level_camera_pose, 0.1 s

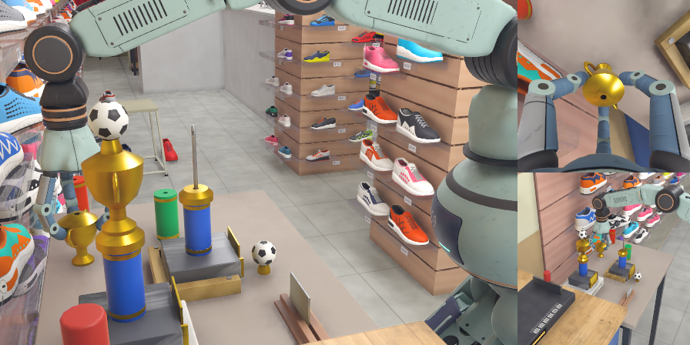R -272 342 741, 0 100 0, 50 0 -87, 51, tips 0 -33 146, 28 16 146, -30 17 146. Base. Camera 409, 0 34 94, 100 0 0
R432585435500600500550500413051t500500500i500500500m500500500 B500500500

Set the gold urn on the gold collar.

R432585435500600500550500414034t500514496i484490494m517490494
